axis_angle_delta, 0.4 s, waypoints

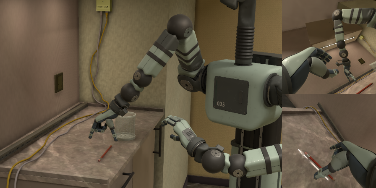R 455 -335 78, 0 -1 -100, 51 -86 1, 60, tips 12 -10 103, 13 89 104, 5 36 63, -8 34 55. L 436 -29 174, -21 -94 -25, -16 29 -94, 36, tips 12 -15 104, 17 -64 105, 3 -63 106, -10 -64 102. Camera 1569 872 609, -72 -66 -22, -68 73 2

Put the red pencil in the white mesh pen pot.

right position: 0.0 0.0 -0.6; gripper: 3.8; thumb: 0.0 1.7 -1.1; index: 0.0 -1.3 -0.5; middle: 0.0 0.0 0.0; ring: 0.0 0.0 0.0
left rotation: 1.00 0.05 0.04 0.1; gripper: 3.6; thumb: 0.0 0.1 0.0; index: 0.0 0.0 0.0; middle: 0.0 0.0 0.0; ring: 0.0 0.0 0.0
